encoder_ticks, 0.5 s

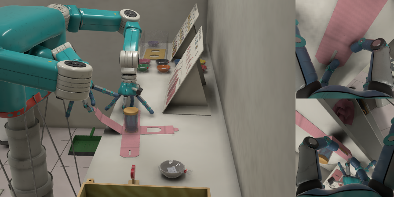R joints 82 18 -81 128 56 -97 20, 293 6 91, 37 10 -92, -25 97 0, 34, tips 0 -24 111, 96 0 108, 0 24 111, -96 0 108. L joints 69 56 -84 119 -105 65 -13, 370 173 5, 0 -17 -99, -2 -99 17, 35, tips 0 24 111, 97 0 108, 0 -24 111, -92 0 112. Torso joints 399. Base. Camera 783 -1139 640, -23 89 -39, 97 24 -1
2987,2254,1130,3505,2689,941,2275,34,0,-24,111,96,0,108,0,24,111,-96,0,108,2830,2691,1096,3402,859,2783,1897,35,0,24,111,97,0,108,0,-24,111,-92,0,112,399,0,0,2048

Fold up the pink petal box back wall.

2979,2252,1102,3493,2647,955,2268,35,0,-24,111,96,0,109,0,24,111,-96,0,108,2829,2691,1096,3401,859,2782,1896,36,0,24,111,96,0,108,0,-25,112,-96,0,108,399,0,0,2048
